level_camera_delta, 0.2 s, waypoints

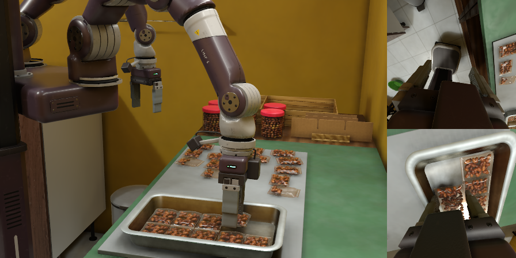R 79 406 872, -4 100 -9, -25 -9 -96, 65. L -148 329 1505, 0 100 0, 70 0 -71, 94. Base. Camera 1248, 0 26 97, 100 -1 0

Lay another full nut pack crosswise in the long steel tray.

R498506501500500499510 L500500500500500500500
